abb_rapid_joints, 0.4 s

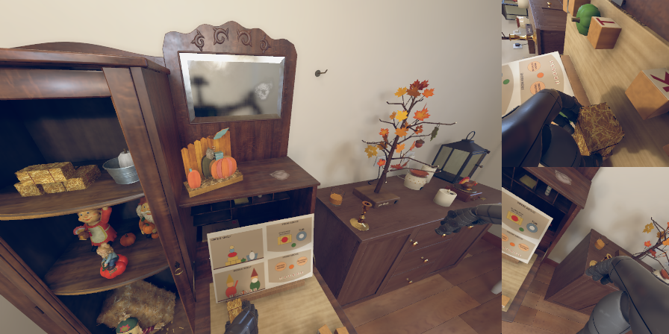R joints 62 105 -33 125 101 -75 20, 312 -398 487, 0 0 -100, 99 14 0, 96, tips 15 -12 123, 21 106 124, 4 106 125, -13 107 122, -28 104 102. L joints -2 22 -51 116 -23 -57 -16, 344 65 74, 60 38 -70, -46 88 9, 46, tips 15 -16 124, 22 -77 126, 4 -77 126, -13 -73 122, -27 -73 110. Torso joints 378. Base. Camera 81 4 768, 89 6 -44, 7 -100 0
T_ROB_R: MoveAbsJ [62.4,104.6,-33.5,125.2,101.3,-74.6,19.9], vmax, fine, tool0;
T_ROB_R: g_MoveTo 96.0;
T_ROB_R: Set_thumb [14.9,-12.1,123.1];
T_ROB_R: Set_index [21.1,105.7,124.2];
T_ROB_R: Set_middle [4.0,106.3,125.3];
T_ROB_R: Set_ring [-12.5,106.7,121.6];
T_ROB_R: Set_little [-28.1,104.4,102.2];
T_ROB_L: MoveAbsJ [-1.8,22.5,-51.2,115.5,-23.1,-56.8,-16.1], vmax, fine, tool0;
T_ROB_L: g_MoveTo 45.8;
T_ROB_L: Set_thumb [15.1,-16.2,124.4];
T_ROB_L: Set_index [21.5,-76.9,125.8];
T_ROB_L: Set_middle [4.1,-77.3,125.7];
T_ROB_L: Set_ring [-12.5,-73.0,121.7];
T_ROB_L: Set_little [-27.0,-73.2,109.6];
Set_torso [377.6];
Set_base [0.0,0.0,0.0];

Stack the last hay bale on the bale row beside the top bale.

T_ROB_R: MoveAbsJ [62.4,104.6,-33.4,125.1,101.3,-74.7,19.8], vmax, fine, tool0;
T_ROB_L: MoveAbsJ [-2.8,18.4,-50.5,119.7,-31.5,-67.1,-14.6], vmax, fine, tool0;
T_ROB_L: g_MoveTo 30.9;
T_ROB_L: Set_thumb [16.3,-30.9,122.3];
T_ROB_L: Set_index [21.2,-68.1,124.7];
T_ROB_L: Set_middle [4.1,-71.5,124.5];
T_ROB_L: Set_ring [-12.4,-72.0,121.6];
T_ROB_L: Set_little [-27.0,-73.0,109.5];
Set_base [-0.1,0.0,0.0];
